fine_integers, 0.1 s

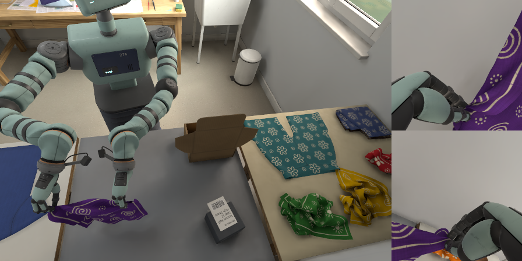R 668 -274 1065, 21 -16 -96, 77 -59 26, 0, tips 13 34 103, 17 46 104, 4 47 104. L 709 -89 1026, 24 -8 -97, -92 29 -26, 0, tips 13 -33 106, 18 -45 106, 4 -45 106. Base. Camera 968 16 1704, -54 26 -80, 35 93 6
66815,-27424,106463,25966,12827,1646,0,1319,3389,10273,1700,4566,10411,358,4678,10389,70868,-8900,102639,-17582,23977,-3129,0,1279,-3285,10592,1823,-4490,10624,382,-4465,10622,0,0,0

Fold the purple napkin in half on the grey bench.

66815,-27430,106463,25965,12828,1641,0,1359,3818,10127,1685,4264,10282,359,4605,10360,70873,-8891,102641,-17583,23980,-3132,0,1385,-4770,10069,1694,-3445,10220,330,-3911,10335,-2,7,1
